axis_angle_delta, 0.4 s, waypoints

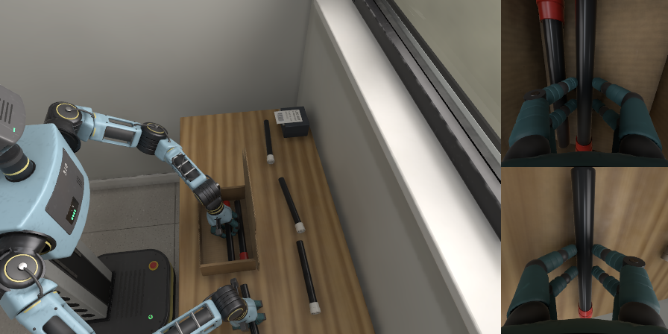R 580 -298 786, 26 3 -97, 96 12 26, 18, tips 19 -17 130, 19 17 130, -19 17 130, -19 -17 130. L 535 3 787, 24 -14 -96, -97 -2 -24, 18, tips 19 17 130, 19 -17 130, -19 -17 130, -19 18 130. Base. Camera 554 -543 1879, 7 60 -80, 99 -12 0

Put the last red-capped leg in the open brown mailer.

right position: -2.0 1.9 10.0; rotation: -0.01 0.22 -0.98 6.7; gripper: 0.3; thumb: 0.0 1.1 -0.4; index: 0.0 -1.6 -0.7; middle: 0.0 -1.7 -0.7; ring: 0.0 1.7 -0.7
left position: 0.0 0.0 0.1; rotation: 0.54 -0.84 0.00 0.1; gripper: 0.3; thumb: 0.0 -0.9 -0.3; index: 0.0 1.6 -0.6; middle: 0.0 1.8 -0.8; ring: 0.0 -1.9 -0.8
base: 0.0 0.0 0.0
